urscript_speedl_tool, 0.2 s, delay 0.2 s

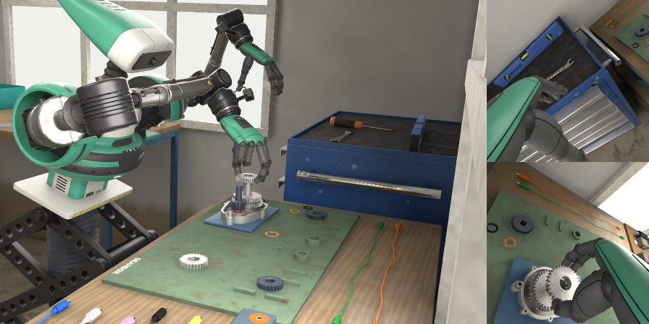R 27 313 1214, 0 100 0, 75 0 -66, 48, tips 15 16 124, 25 78 125, 6 80 125, -10 42 56, -22 42 51. L 49 157 1608, 0 100 0, -92 0 39, 96, tips 15 12 123, 21 -106 124, 4 -106 125, -13 -107 122, -28 -104 102. Base. Camera 422, 1 23 97, 100 -5 0

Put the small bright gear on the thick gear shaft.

speedl(in_tool([-0.004, -0.001, 0.063, 0.00, 0.00, 0.00]), a=5) # right
rq_move(167) # right
set_thumb([0.000, 0.000, 0.000]) # right
set_index([0.000, 0.000, 0.000]) # right
set_middle([0.000, 0.000, 0.000]) # right
set_ring([0.000, 0.000, 0.000]) # right
set_little([0.000, 0.000, 0.000]) # right
speedl(in_tool([0.000, 0.000, 0.000, 0.00, 0.00, 0.00]), a=5) # left
rq_move(0) # left
set_thumb([0.000, 0.000, 0.000]) # left
set_index([0.000, 0.000, 0.000]) # left
set_middle([0.000, 0.000, 0.000]) # left
set_ring([0.000, 0.000, 0.000]) # left
set_little([0.000, 0.000, 0.000]) # left
set_base([0.000, 0.000, 0.00])
